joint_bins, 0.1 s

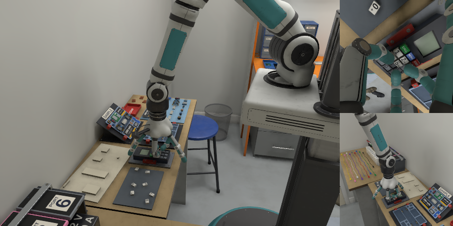R joints -28 40 120 0 20 106, 444 202 40, 0 0 -100, 20 -98 0, 22, tips 0 -19 134, 100 -32 139, 12 17 133, -10 14 132, -100 -32 139. Torso joints 749. Base. Camera 86 924 637, 35 -81 -47, -92 -40 0

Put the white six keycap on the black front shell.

128 128 128 128 128 128 31 128 128 128 130 127 126 128 128 128 128 128 128 126 127 126 128 128 128 128
